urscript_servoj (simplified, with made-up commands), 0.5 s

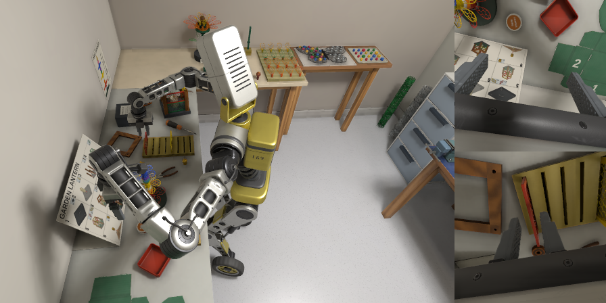R joints 83 23 -88 77 84 -88 -55, 515 -102 908, 0 0 -100, -95 -32 0, 28. L joints 143 79 -113 107 -71 115 -130, 335 396 1139, 0 0 -100, -33 94 0, 110. Torso joints 409. Base. Camera -47 785 1925, 9 -65 -76, -98 -20 5
right: servoj([1.4553, 0.4069, -1.5421, 1.3427, 1.4742, -1.5313, -0.9613])
right: rq_move(191)
left: servoj([2.5010, 1.3712, -1.9685, 1.8636, -1.2393, 2.0058, -2.2716])
left: rq_move(0)
set_torso([0.409])
set_base([0.000, 0.000, 0.0000])

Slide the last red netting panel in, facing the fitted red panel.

right: servoj([1.4074, 0.3990, -1.5570, 1.3228, 1.4399, -1.4871, -0.9682])
set_base([0.000, 0.000, -0.0005])
